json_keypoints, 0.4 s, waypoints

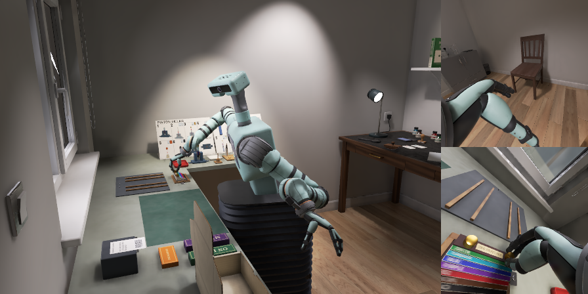R 424 -443 41, 7 1 -100, 97 -21 7, 8, tips 10 29 104, 20 49 105, 5 51 106. L -48 628 116, 23 52 -82, 91 -42 -2, 81, tips 13 10 103, 18 -89 104, 3 -90 105. Base. Camera 316 1463 649, -9 -97 -24, -100 9 -2
{"right": {"points": [415.9, -443.7, 161.1, 410.6, -439.9, 40.5, 437.8, -445.8, 42.3], "thumb": [10.4, 29.4, 104.0], "index": [20.4, 48.8, 105.5], "middle": [4.5, 50.9, 105.5]}, "left": {"points": [-75.2, 565.0, 214.6, -2.5, 606.6, 115.0, -93.7, 649.1, 117.1], "thumb": [12.7, 10.3, 103.3], "index": [17.8, -89.0, 104.3], "middle": [3.4, -89.5, 105.2]}, "base": [0.0, 0.0, 0.000]}

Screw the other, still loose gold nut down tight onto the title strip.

{"right": {"points": [416.0, -444.1, 161.2, 414.5, -441.0, 40.8, 434.0, -445.3, 42.2], "thumb": [10.5, 28.2, 104.0], "index": [20.4, 49.9, 105.4], "middle": [4.5, 51.9, 105.4]}, "left": {"points": [-75.2, 564.7, 214.8, -2.5, 606.3, 115.2, -93.7, 648.9, 117.3], "thumb": [12.7, 10.2, 103.3], "middle": [3.4, -89.4, 105.3]}}
